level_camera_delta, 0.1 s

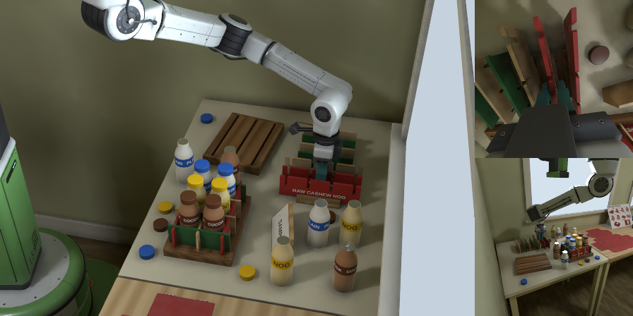R 229 1165 1374, 0 100 0, -22 0 -98, 18. Base. Camera 2029, 0 63 78, 100 0 0

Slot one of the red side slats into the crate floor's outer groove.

R500500500500500500484 B500500500
